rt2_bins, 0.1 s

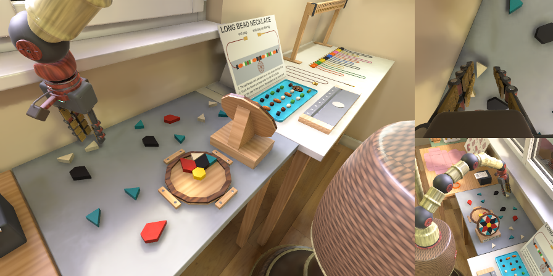R 543 627 820, 25 -2 -97, -61 -78 -14, 40. Camera 7 527 1202, 69 -33 -64, -39 -92 5

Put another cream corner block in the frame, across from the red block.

0 129 128 126 128 128 128 178
